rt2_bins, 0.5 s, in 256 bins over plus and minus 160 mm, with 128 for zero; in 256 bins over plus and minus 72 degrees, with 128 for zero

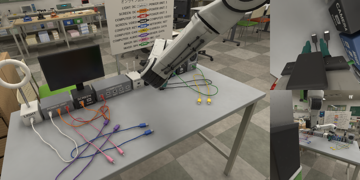R 770 -92 843, 8 19 -98, 92 -38 0, 34. Base. Camera 38 461 1371, 76 -37 -53, -48 -88 -7

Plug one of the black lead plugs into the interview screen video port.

0 128 128 108 128 128 128 178 128 128 128
